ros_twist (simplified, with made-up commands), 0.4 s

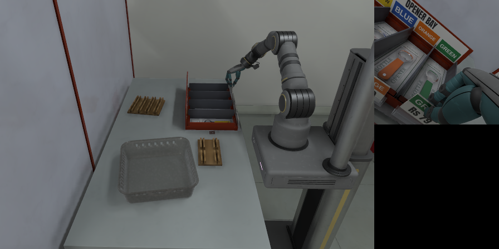R 221 -479 69, 8 12 -99, 99 -10 7, 0, tips 12 33 104, 20 43 106, 5 45 105. Base. Camera 432 897 731, 1 -83 -55, -100 -2 0

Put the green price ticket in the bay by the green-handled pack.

twist: {linear: {x: 0.000, y: -0.005, z: -0.024}, angular: {x: 0.03, y: -0.02, z: -0.05}}
gripper: {position: 0.000}
thumb: {thumb_x: 0.000, thumb_y: 0.000, thumb_z: 0.000}
index: {index_x: 0.000, index_y: 0.000, index_z: 0.000}
middle: {middle_x: 0.000, middle_y: 0.000, middle_z: 0.000}
cmd_vel: {linear: {x: 0.000, y: 0.000}, angular: {z: 0.000}}
